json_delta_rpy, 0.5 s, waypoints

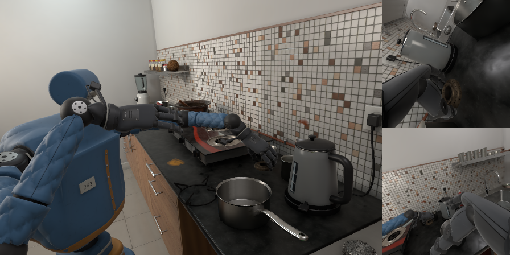R 490 -46 352, 4 83 -56, 97 10 21, 96, tips 17 -13 122, 29 106 124, 6 107 125, -18 107 121. L 728 356 68, 26 32 -91, -84 55 -5, 59, tips 15 -9 124, 27 -87 125, 6 -82 125, -15 -77 121. Camera 839 -632 525, -38 88 -28, 92 38 -8

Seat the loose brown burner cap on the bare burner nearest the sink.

{"right": {"position": {"x": -0.6, "y": 0.0, "z": 0.2}, "rotation": {"roll": 0.0, "pitch": -0.1, "yaw": 0.0}}, "left": {"position": {"x": -51.7, "y": 45.2, "z": 68.0}, "rotation": {"roll": 0.0, "pitch": -0.1, "yaw": 6.3}, "grip": 0.46, "thumb": {"thumb_x": 6.0, "thumb_y": -35.0, "thumb_z": -7.0}, "index": {"index_x": -2.0, "index_y": 23.4, "index_z": -2.9}, "middle": {"middle_x": 0.0, "middle_y": 13.8, "middle_z": -3.2}, "ring": {"ring_x": -0.2, "ring_y": 0.2, "ring_z": 0.0}}}
